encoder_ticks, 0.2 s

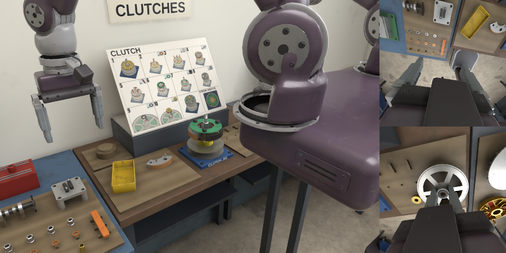R joints 14 55 31 71 0 22 -14, 473 -288 63, -1 0 -100, 0 -100 0, 30. L joints 38 24 22 97 0 37 -38, 374 428 269, 0 0 -100, 0 -100 0, 94. Torso joints 798. Base. Camera -197 532 532, 74 -51 -44, -57 -82 -1
2202,2678,2406,2857,2048,2303,1891,30,2475,2322,2304,3149,2049,2465,1621,94,798,0,0,2048

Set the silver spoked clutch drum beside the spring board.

2204,2675,2409,2861,2055,2296,1883,44,2475,2322,2304,3149,2049,2465,1621,94,798,0,0,2048
